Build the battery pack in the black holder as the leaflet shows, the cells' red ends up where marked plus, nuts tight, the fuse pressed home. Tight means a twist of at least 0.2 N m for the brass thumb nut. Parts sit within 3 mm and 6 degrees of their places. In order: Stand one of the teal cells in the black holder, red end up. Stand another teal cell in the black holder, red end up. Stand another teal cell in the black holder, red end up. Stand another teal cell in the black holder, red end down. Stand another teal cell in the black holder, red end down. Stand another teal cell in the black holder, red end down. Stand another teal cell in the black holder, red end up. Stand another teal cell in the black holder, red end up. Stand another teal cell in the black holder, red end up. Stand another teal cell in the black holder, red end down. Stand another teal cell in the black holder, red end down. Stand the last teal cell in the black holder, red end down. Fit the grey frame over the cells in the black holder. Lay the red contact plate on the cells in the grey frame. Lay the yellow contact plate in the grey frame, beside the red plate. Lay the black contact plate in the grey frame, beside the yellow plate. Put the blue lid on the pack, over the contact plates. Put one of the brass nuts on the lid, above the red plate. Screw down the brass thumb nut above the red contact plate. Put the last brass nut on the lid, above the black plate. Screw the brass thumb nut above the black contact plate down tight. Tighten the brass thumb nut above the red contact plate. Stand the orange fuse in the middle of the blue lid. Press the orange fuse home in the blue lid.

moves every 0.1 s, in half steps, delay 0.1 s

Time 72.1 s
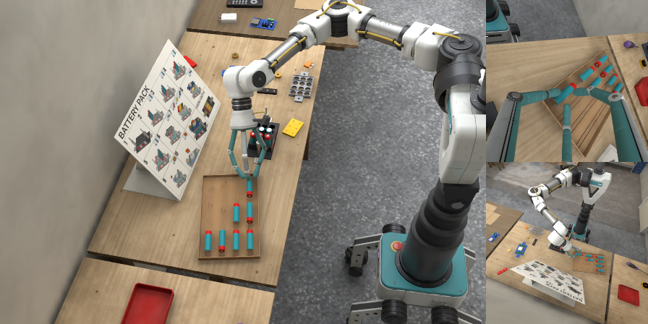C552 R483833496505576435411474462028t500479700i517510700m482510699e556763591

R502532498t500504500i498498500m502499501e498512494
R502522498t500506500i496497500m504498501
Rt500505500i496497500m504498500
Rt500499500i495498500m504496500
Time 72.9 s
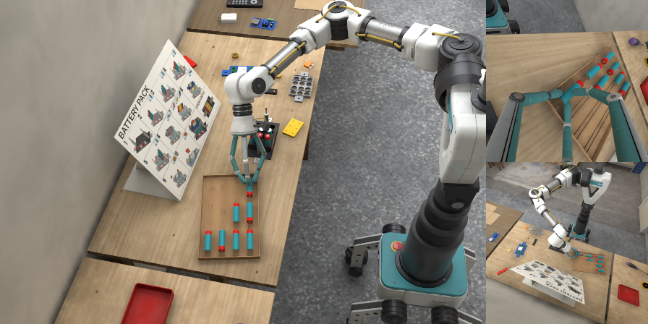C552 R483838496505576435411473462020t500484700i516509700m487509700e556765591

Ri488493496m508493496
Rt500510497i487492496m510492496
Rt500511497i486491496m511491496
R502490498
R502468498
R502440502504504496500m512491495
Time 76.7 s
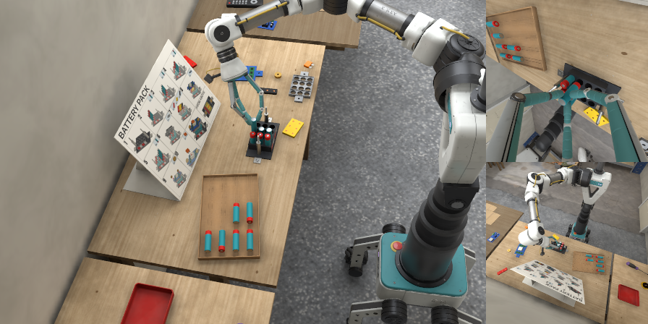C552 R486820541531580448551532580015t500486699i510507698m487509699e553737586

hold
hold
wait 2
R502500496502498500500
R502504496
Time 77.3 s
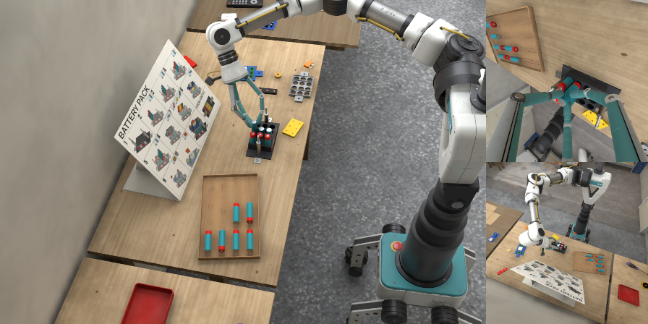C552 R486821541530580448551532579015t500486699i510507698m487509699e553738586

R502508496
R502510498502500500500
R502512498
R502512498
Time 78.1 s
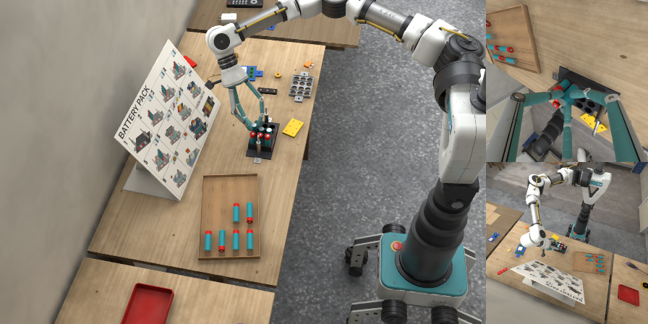C552 R486825541531580449551531580015t500486699i510507698m487509699e552740586

R502510498
R502510498
hold
hold
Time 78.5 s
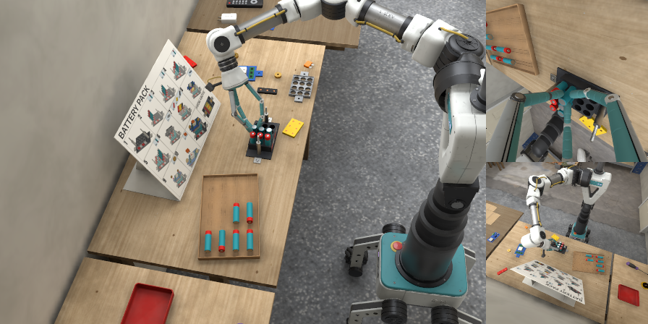C552 R486828541531580449551531580015t500486699i510507698m487509699e552741585

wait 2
Rt500504499m504495498
Rt500501500m500500501
Rt500499500i501501500m499500500
Rt500498500i502501500m499500500
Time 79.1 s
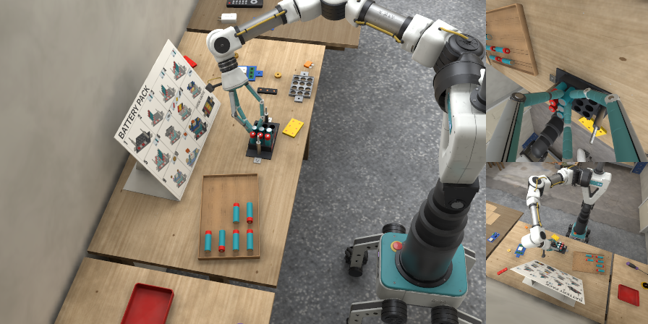C552 R486828541531580449551531580016t500486699i510507698m486510700e552741585

R502498498t500498500i503501500m499500499
hold
Rt500499500
hold
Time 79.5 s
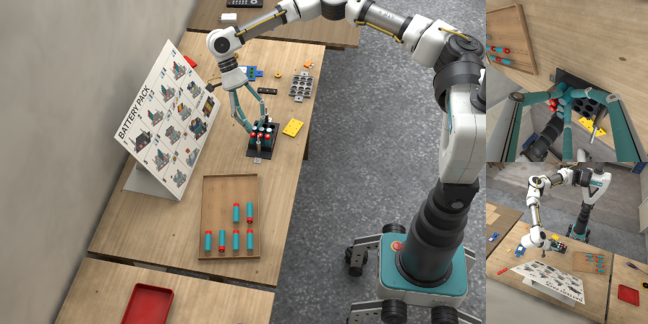C552 R486828541531580449551531580020t500484699i513508699m485510699e552741585

R500484498500498502500
R496458502498496504500
R491438487491480517500t500498500i501501500m499500500
R489432455481456538500e504480502
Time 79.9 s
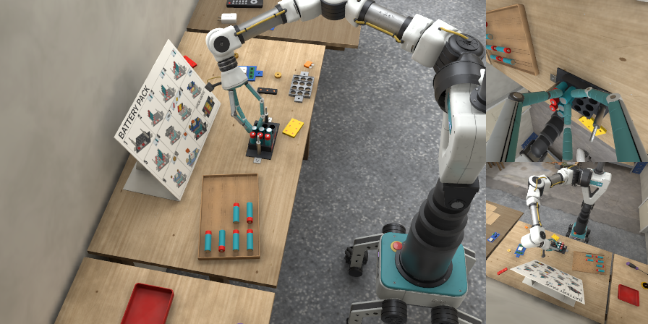C552 R486826541531580449550532581021t500483699i513508699m485510699e552741586

R486440421472432556500t500498500i503502500m499500500e504488502
R486450397465416571500i503501501m499500500e502496502
R486462387464410579500t500499500i503501501
R485474383464406583500
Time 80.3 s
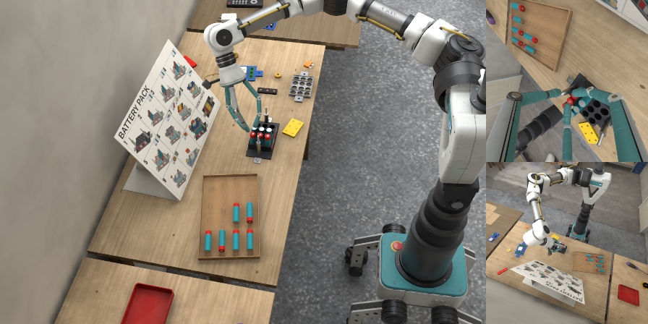C552 R483817531526581447512551585025t500481699i516510699m484510699e553738586

R485484383466406585500
R485490383468404587500e489532493
R485496383472404588500
R485504381474404588500
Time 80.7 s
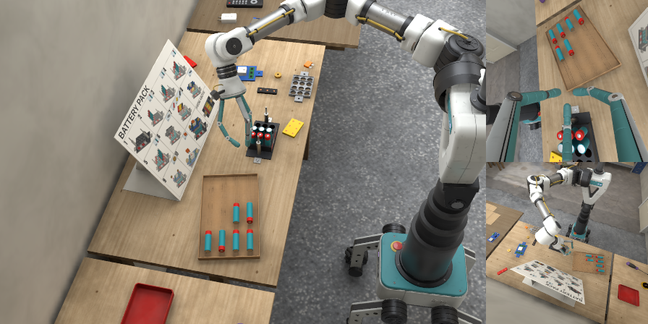C552 R480814512517580443445556562027t500480699i517510699m483510699e552741586

R485516381477406590500
R483530381479406592500e478558476
R486546385483408592500e478564472
R486558389487412589500e477568466
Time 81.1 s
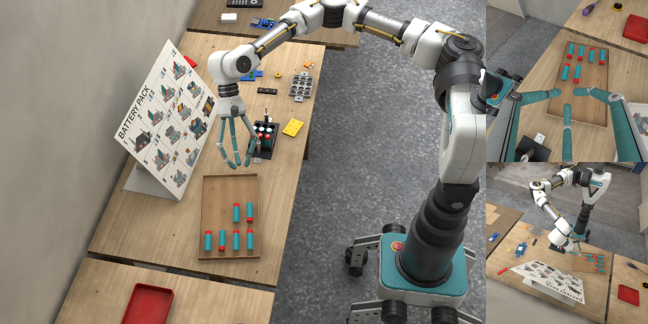C552 R476816493509579439403521514027t500480699i517510699m483510699e549748583

R489562403490424577500e482568467
R490554423491440563500e486558471
R494540448495460542500
R498520470
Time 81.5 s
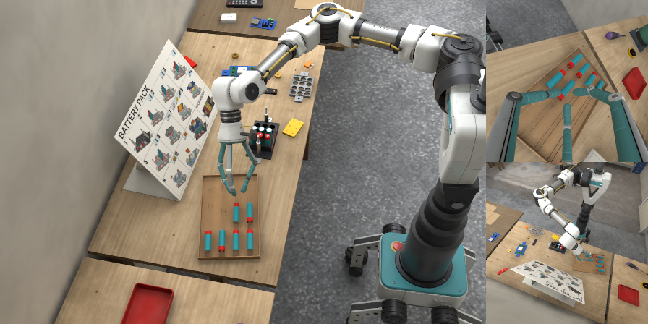C552 R474825478502577437406481473027t500480699i517510699m483510699e546758577

R501508486499492510500
hold
R502500498
hold
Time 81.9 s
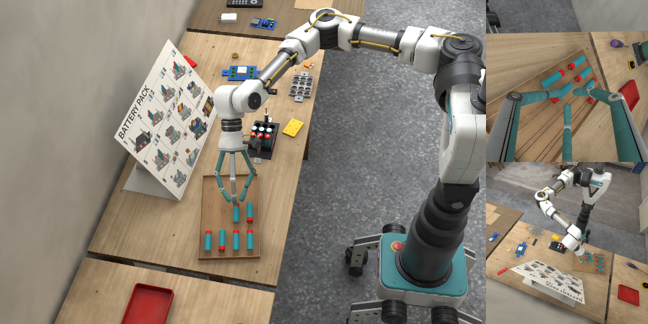C552 R473829473500576435413468462027t500480699i517510699m483510699e545760576

R502500498
R502514500
R502528500
R504538500
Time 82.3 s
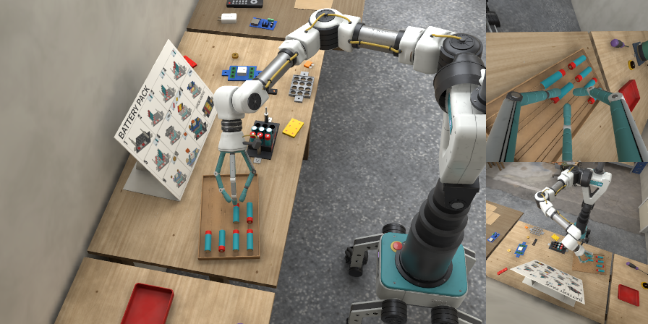C552 R473830473500576435413467462027t500480699i517510699m483510699e545761576

R502538498
R504536498
R502532498t500502500i498498500m502498500
R502522498t500504500i496497500m504497500
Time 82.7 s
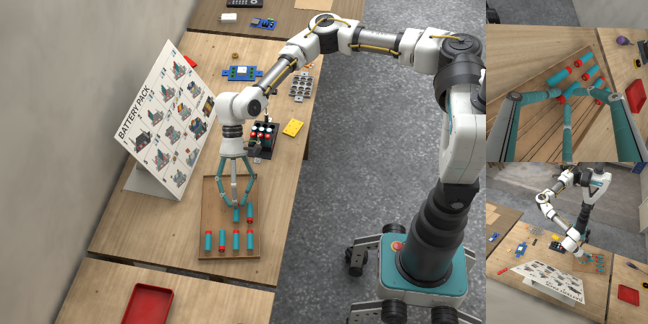C552 R473836473500576435413468462027t500480699i517510699m483510699e545765575

R502512498
Rt500504500i496498500m504498500
Rt500501500i497499499m502498499
Rt500505498i491495497m507495497
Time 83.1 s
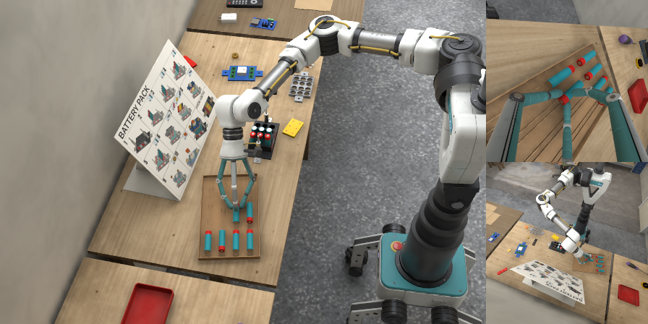C552 R473838473500576435414467462020t500484700i515508700m486509700e545766575

R502504498t500506498i490494497m509494497
Rt500506498i489494496m509494497
Rt500507498i488493496m510494496
Rt500508497i486493495m511493495
Rt500509497m512493495
R504490500
R504466500
R504440504502498504500i489493496m510491496e501464512
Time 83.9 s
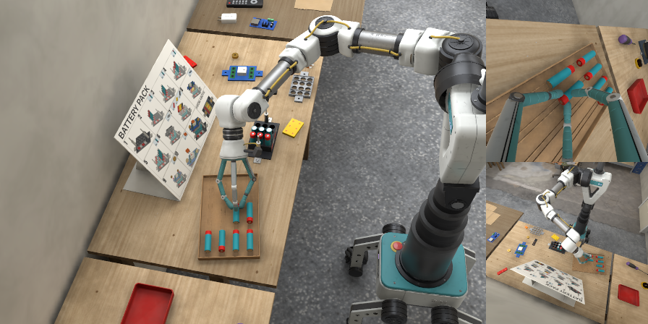C552 R473838473500576435413467462017t500485699i513507698m488509699e546766575

R507418510503492510500t500506498i496497499m506491497
R514402523506482522500t500502500i499500501m504496499
R523392542509470535500t500503500i497499500m505498499
R526402550509466539500t500498503i502502504m499502503
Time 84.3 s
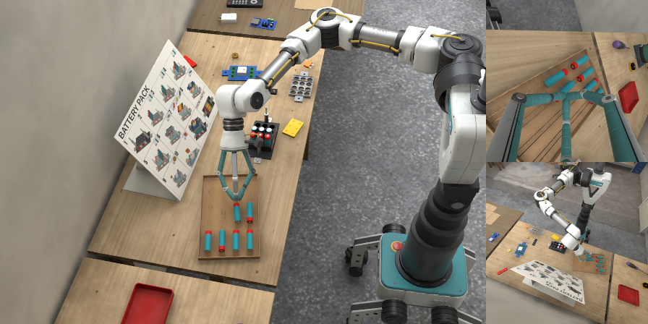C552 R473829474499577436415465460000t500491697i504501696m494502696e547760578

R521434537t500499502m500502503
R511468517503486514500t500501501i500500502m501500502
Rt500504500i496498500m504498500
R502496498t500504501m504498500
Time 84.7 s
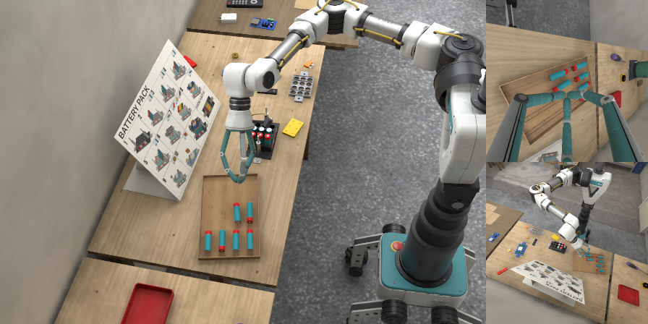C552 R476815482494578438431452446003t500491699i506503700m494504700e551755586

Rt500504501m504498500
R502498498t500502499i498499499m502499499
Rt500499499i500500499m500500499
Rt500493499i506503499m494503499
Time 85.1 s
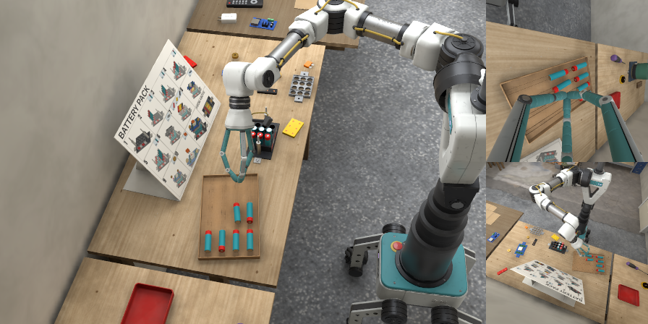C552 R476815482494579438432452445000t500493700i505503700m494503700e551755586

Rt500488500i511506500m489506500
Rt500489500i511506500m489506500
hold
hold
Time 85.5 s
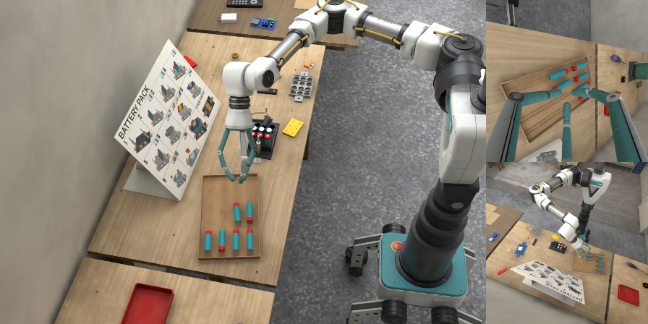C552 R476815482495579438432452445025t500481700i516509700m484509700e551755586

hold
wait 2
R499494490500504496500
R495496482499506488500
R488528467496512476500
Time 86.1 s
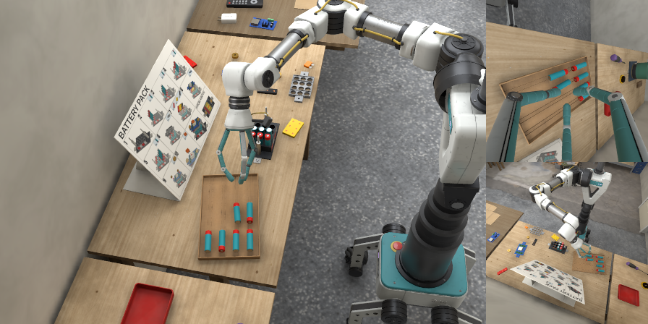C552 R476815482495578438431453446028t500480700i518510700m482510700e551755585

R481566457496516468500
R483584455496516468500
R485574463496514474500
R492546475499510484500e483522465
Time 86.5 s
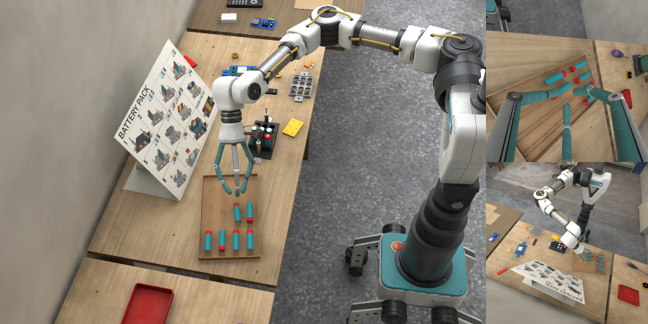C552 R474824475503577436420464452028t500480700i518510700m482510700e546759578

hold
hold
hold
hold
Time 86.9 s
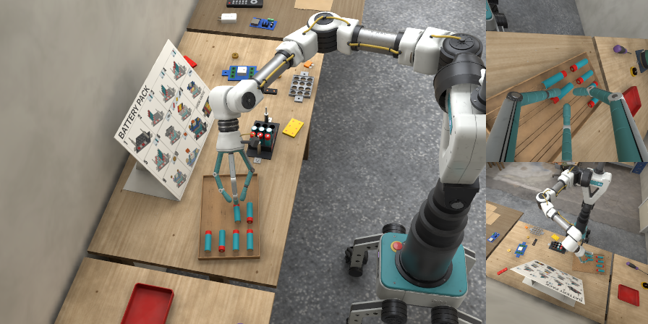C552 R473829473505577436416468455028t500480700i518510700m482510700e544762573

R502514500
R502528500
R502540500
R502540500500502500500
R502538498
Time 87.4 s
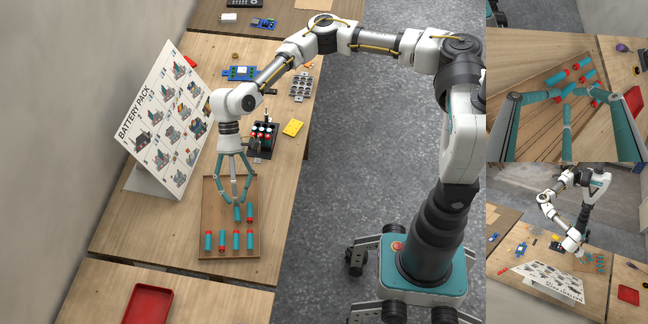C552 R473831473505577436416468455028t500480700i518510700m482510700e544764573

R502532498t500503500i497499500m503499500
R502522498500500500500t500505500i495498500m505497500
R502512498t500505500i495498500m505497500
Rt500505500i499499500m505497500
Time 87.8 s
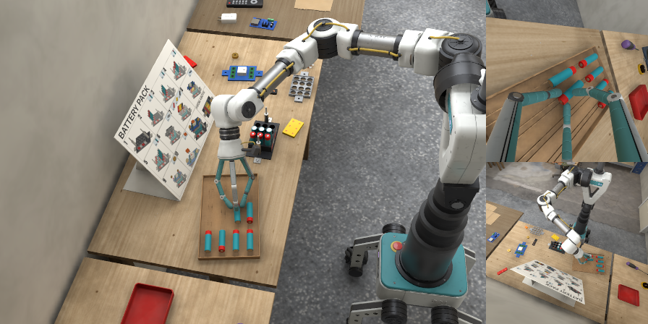C552 R473838474504577436416468456023t500483700i515509700m485509700e544767573

Rt500503499i495497498m505497498
R502504498t500507497i490494496m510494496
Rt500507497i488493496
Rt500508497i487492496m511493496
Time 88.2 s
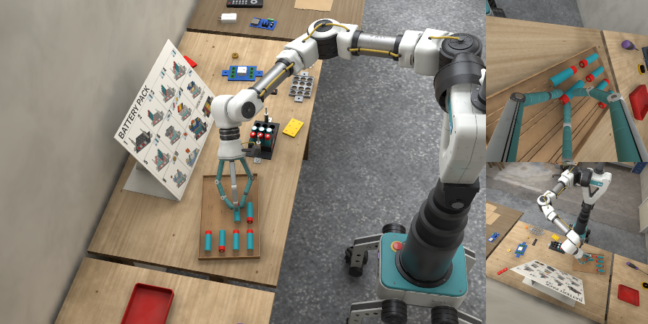C552 R473838474504576436416468456020t500485699i516510699m487508700e544767573

Rt500509497i486491495m512492495
hold
hold
R504480498
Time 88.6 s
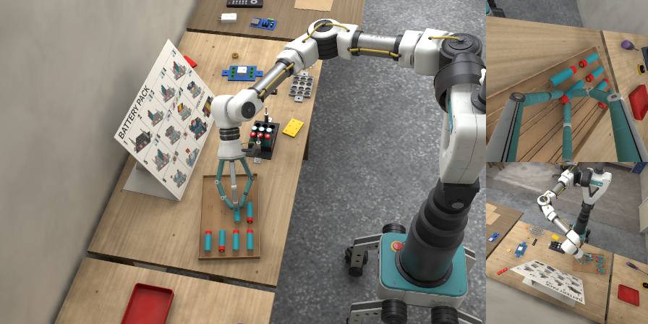C552 R473838473504576435416467456019t500485699i514509699m487508700e544768573

R504454500e498474506
R506428506502496506500t500509497i490494497m513491494e501460516
R509410515503488514500t500506498i498499500m509492496e508452525
R518398533504476528500t500507498i502502502m508491496e521448547
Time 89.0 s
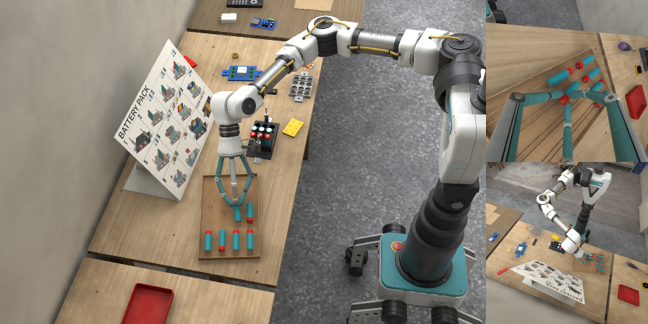C552 R473833474504577436416467456013t500486699i508504697m488509699e544764574

R528388552507464542500m507490496
R535384568510454553500i500501500m507489496
R542386579513446561500
R547400593517436569500
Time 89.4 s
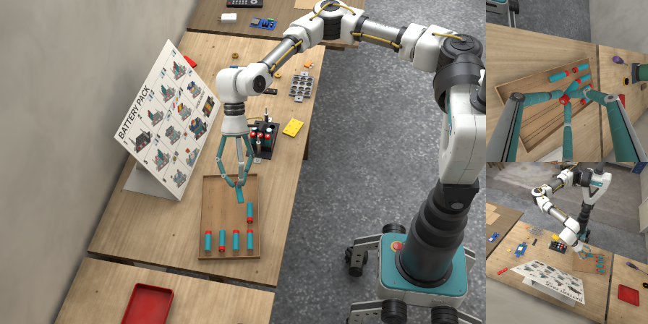C552 R475819480500579438429456444015t500485699i510506699m488509699e549755583

R552418602522428575500e581468588
R557444614528420580500e593480591
R561468618532414584500e605492593
R563486622536410584500e613504588
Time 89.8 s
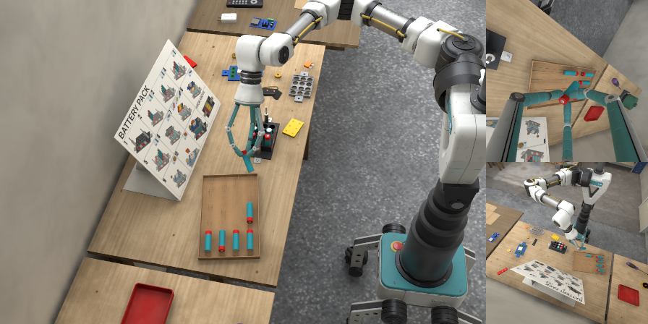C552 R483802498487583445482444419015t500485699i510506698m488508699e562750598

R561496624540408581500e620510583
R561502624546408579500i500501501m507489496e628510577
R563508622550408577500
R561512618553412572500
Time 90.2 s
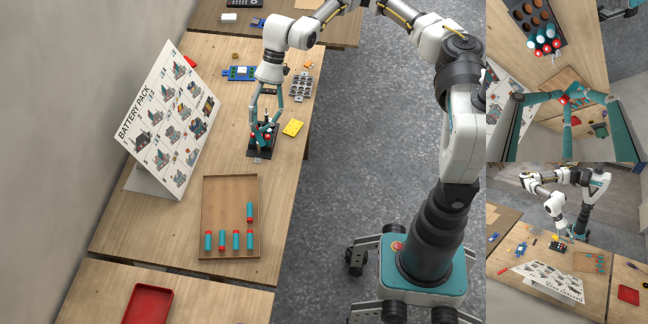C552 R491801517475584452540464416015t500485699i510506698m488508699e581751612

R556516610553418566500
R547514589546432553500i500499500m508489496
R535512564535450538500t499509497i499498499m509488495
R521506537522470522500t499508498i500499500m508489496
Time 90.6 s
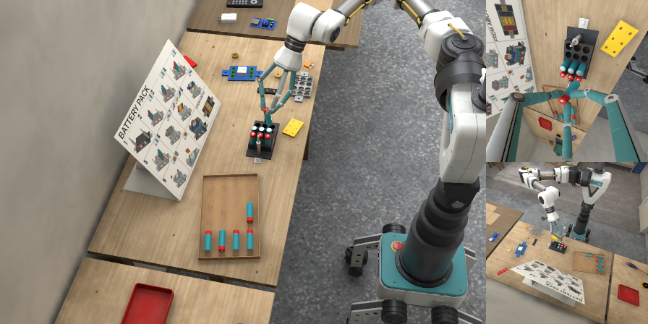C552 R500804539460584462583515446015t500485699i510507699m488508699e602753621

Rt499507498m507489496
R504500504504494504500
Rm508489496
hold
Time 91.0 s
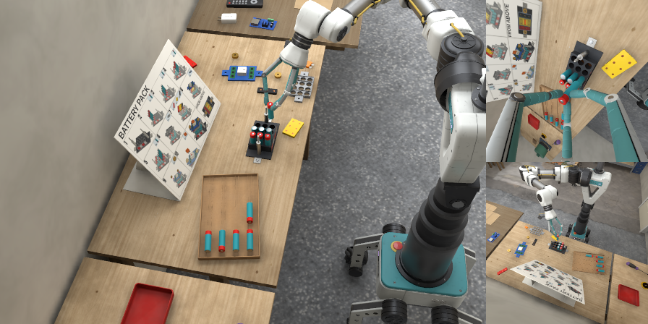C552 R502805544457583464587528460015t500485699i510506699m487508699e608753622

hold
R502518498496500504500
R502540498493500509500
R504562498
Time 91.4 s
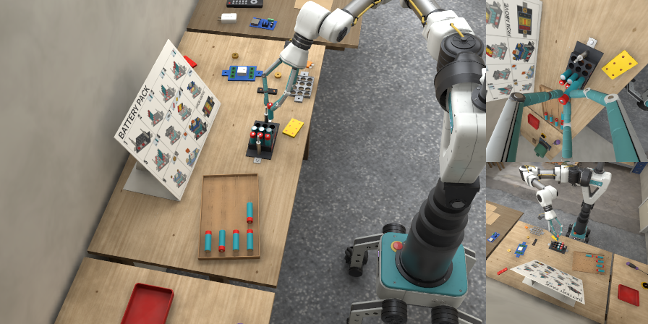C552 R502806544457582463587528460015t500485699i510506699m487508699e608753622

R502568498494500504500
R502566498
R502558498
R502538498500500502500
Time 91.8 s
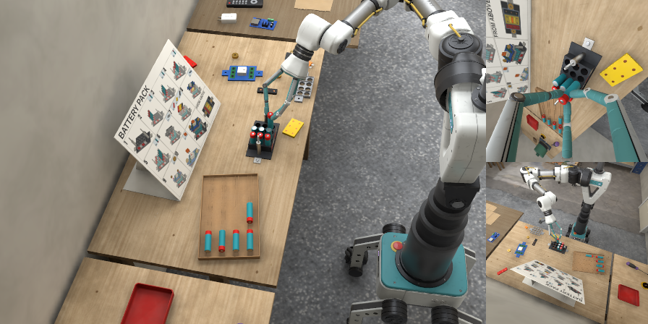C552 R502817544455580461586529459015t500485699i510506699m488508699e611757623

hold
hold
hold
hold
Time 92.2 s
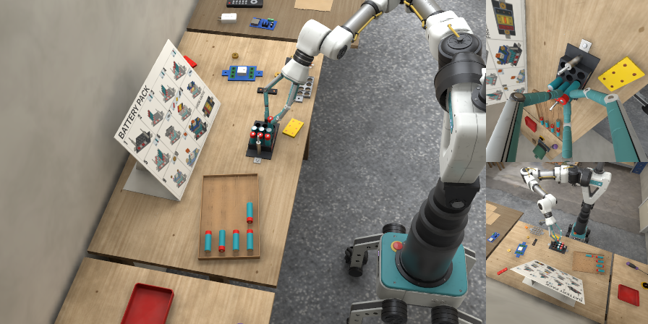C552 R502821544454580461586529459015t500485699i510506699m488508699e612758623

hold
R502502498
R502506498
R502510498
R502510496
R502512496
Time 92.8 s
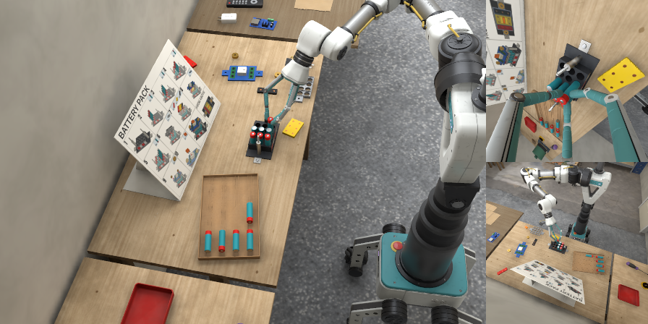C552 R502822544454580461586529459015t500485699i510506699m488508699e612759623

R502512496
R502512498
R502512498
R502512498
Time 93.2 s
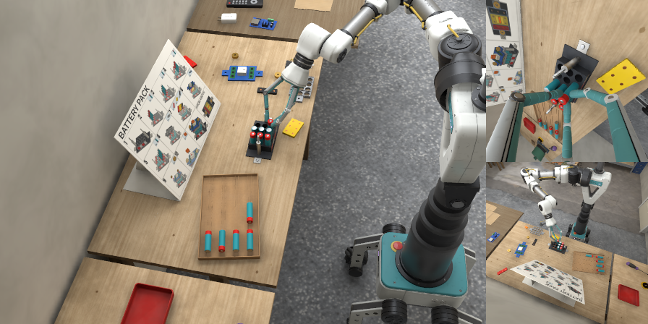C552 R502824544454580461586529459015t500485699i510506699m488508699e612760622

R502512498
R502512498
R502510498
R502508498
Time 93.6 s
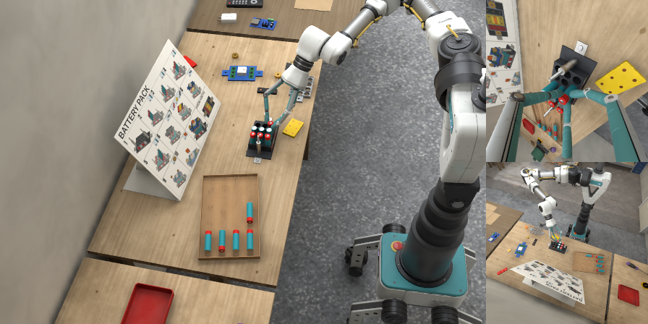C552 R502827544454580461586529459015t500485699i510506699m488508699e612760622

hold
hold
hold
hold
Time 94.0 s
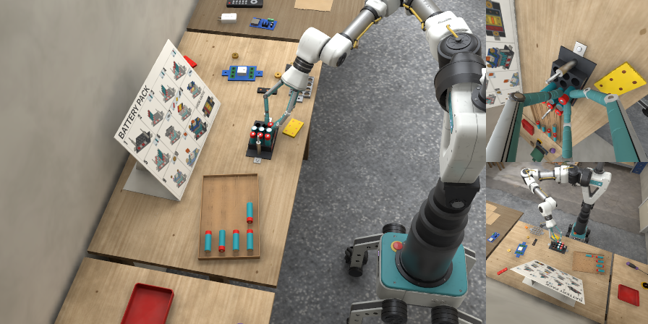C552 R502828544454580461586529459015t500485699i510506699m488508699e611761622

Rt500504499m504494498
Rt500501500m500499500
Rt500499500i501501500m499500500
Rt500498500i502501500m499501500
Rt500498500i503502500m499501500
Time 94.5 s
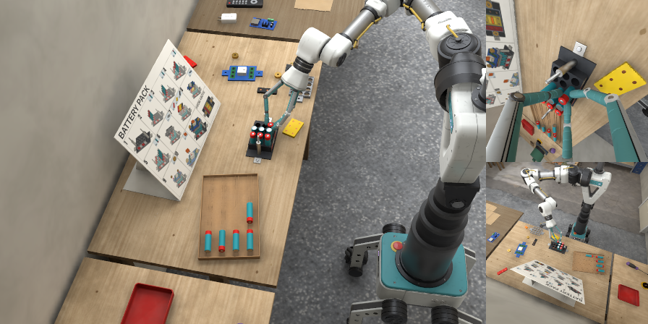C552 R502828544454580461586529459018t500484699i511507699m486509700e611761622

Ri502501500
hold
Ri502501500m499500500
R504486500
R508460503i502501501
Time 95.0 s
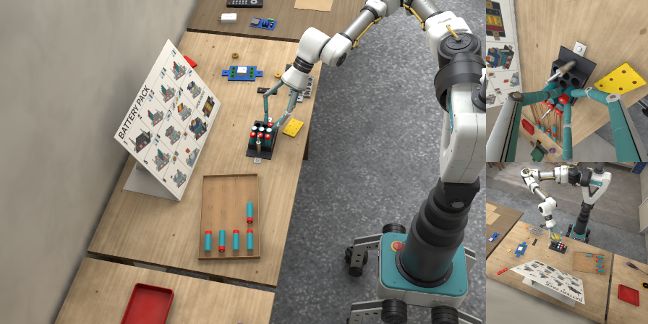C552 R502828544454580461586529459022t500482699i514508699m485510700e611761622

R508434497498504496500t500498500i503501501m498500500e510472505
R497416480491512491500
R478420451482526479500
R456446417471542466500
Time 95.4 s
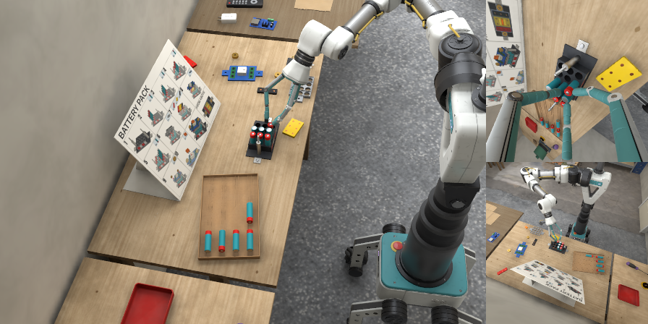C552 R503820544454580461586527456026t500480699i517510700m483510700e612758623

R440470392463554455500
R433488377458560449500
R430494371458564445500e363508442
R430496371458566445500e369506433
